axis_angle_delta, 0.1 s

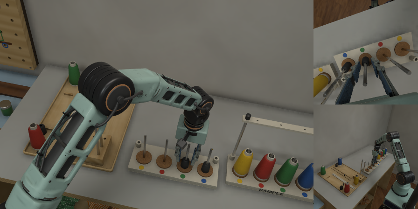R 476 -333 78, -1 0 -100, 4 100 0, 40. Base. Camera -209 -309 1028, 69 10 -72, 20 -98 6

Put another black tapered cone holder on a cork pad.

position: 0.0 0.0 0.6
base: 0.0 0.0 0.0
